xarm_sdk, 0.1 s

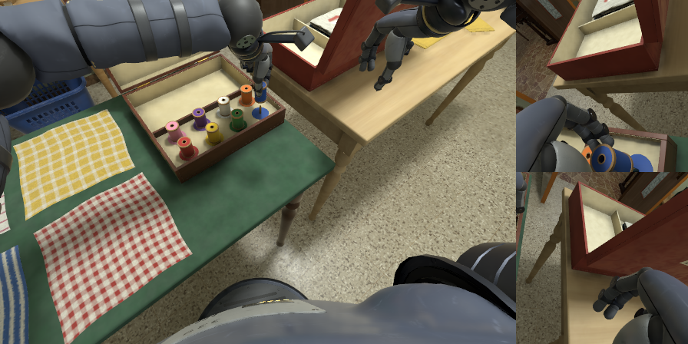R 470 -320 1013, 0 0 -100, 100 -9 0, 44, tips 15 17 124, 24 76 125, 6 76 125, -10 40 66, -22 39 60. L 587 -121 926, 0 0 -100, -91 41 0, 24, tips 15 -27 124, 24 -65 125, 6 -67 126, -10 -43 56, -22 -42 51. Base. Head -12 58. Camera 118 -15 1303, 52 -11 -85, -21 -98 0
right.set_servo_cartesian([470.0, -320.2, 1012.7, -179.8, 0.1, 85.1])
right.set_gripper_position(386)
right.move_thumb(15.0, 17.3, 124.2)
right.move_index(23.7, 75.9, 125.1)
right.move_middle(6.4, 75.9, 125.0)
right.move_ring(-9.7, 40.1, 65.9)
right.move_little(-21.5, 39.0, 59.5)
left.set_servo_cartesian([587.3, -120.9, 925.9, 180.0, -0.1, -114.0])
left.set_gripper_position(210)
left.move_thumb(14.6, -27.1, 124.0)
left.move_index(24.0, -65.0, 124.9)
left.move_middle(6.3, -66.6, 125.6)
left.move_ring(-9.9, -42.9, 56.0)
left.move_little(-21.9, -41.7, 50.5)
base.move(0.0, 0.0, 0.0)
head.move(-12.0, 58.0)

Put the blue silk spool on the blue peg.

right.set_servo_cartesian([469.9, -320.1, 1012.8, -179.8, 0.1, 85.1])
right.set_gripper_position(387)
right.move_thumb(15.1, 18.1, 124.2)
right.move_index(23.7, 75.5, 125.1)
right.move_middle(6.4, 75.9, 124.9)
right.move_ring(-9.7, 40.2, 66.1)
right.move_little(-20.7, 39.0, 59.2)
left.set_servo_cartesian([587.6, -120.1, 921.8, 180.0, -0.2, -114.0])
left.set_gripper_position(77)
left.move_thumb(15.4, -40.4, 120.8)
left.move_index(22.9, -58.6, 123.3)
left.move_middle(6.2, -59.2, 123.3)
left.move_ring(-10.0, -43.2, 56.0)
left.move_little(-21.5, -41.7, 50.4)
base.move(0.1, 0.0, 0.0)
head.move(-11.9, 57.9)
